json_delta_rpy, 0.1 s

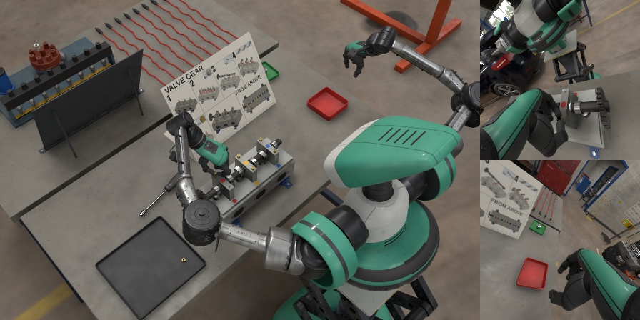R 472 -401 251, -1 0 -100, 97 -26 -1, 22, tips 15 21 124, 16 72 125, 6 44 74, -10 40 66, -21 39 60. L 489 191 153, -1 0 -100, 83 56 0, 0, tips 18 -35 106, 19 -56 107, 6 -44 70, -10 -40 62, -21 -39 56. Base. Camera -257 697 1404, 47 -38 -80, -65 -76 -2

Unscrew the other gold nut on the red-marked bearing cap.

{"left": {"position": {"x": 0.5, "y": 0.4, "z": -0.9}, "rotation": {"roll": 0.0, "pitch": 0.0, "yaw": 11.6}, "middle": {"middle_x": -0.2, "middle_y": -0.1, "middle_z": -1.7}, "ring": {"ring_x": 0.1, "ring_y": 0.1, "ring_z": -1.5}, "little": {"little_x": 0.2, "little_y": 0.0, "little_z": -1.4}}}
